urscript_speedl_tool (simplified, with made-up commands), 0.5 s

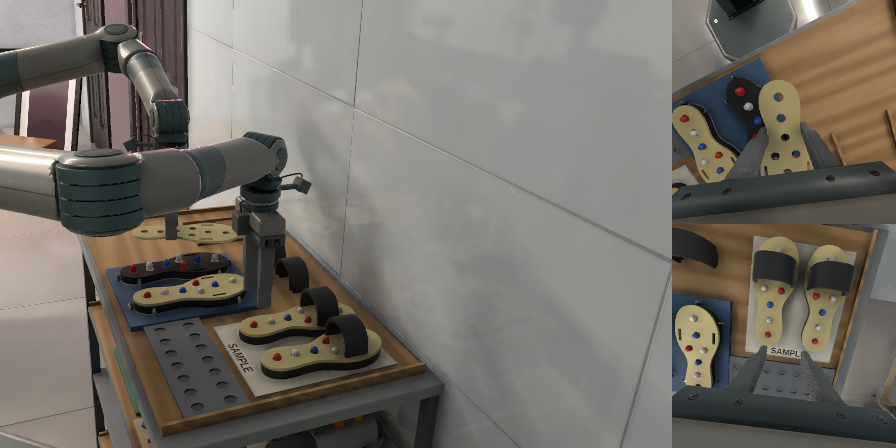R -102 591 1106, 0 100 0, 44 0 -90, 60. L -331 621 1439, 0 100 0, -17 0 98, 58. Base. Camera 726, 3 38 93, 100 -7 0

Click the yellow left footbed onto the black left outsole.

right: speedl(in_tool([0.000, 0.000, 0.000, 0.00, 0.00, 0.00]), a=5)
right: rq_move(135)
left: speedl(in_tool([0.042, -0.098, 0.051, 0.00, 0.00, -0.56]), a=5)
left: rq_move(158)
set_base([0.000, 0.000, 0.000])
